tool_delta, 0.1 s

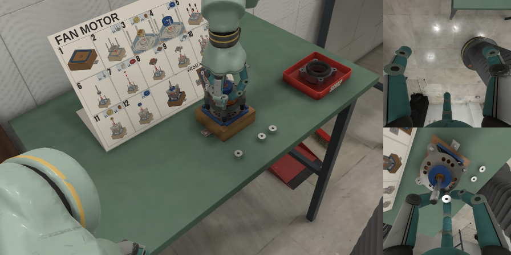R 35 551 620, 0 100 0, 64 0 -77, 18, tips 0 -18 146, 14 8 146, -14 8 145. L -127 444 124, 0 100 0, 35 0 94, 142, tips 0 82 147, 71 -41 147, -71 -41 147. Base. Camera 676, -5 72 69, 100 7 0

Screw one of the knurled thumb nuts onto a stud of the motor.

R500500499500500421499t500500500i500500500m501500500 L500500500500500500500 B500500500
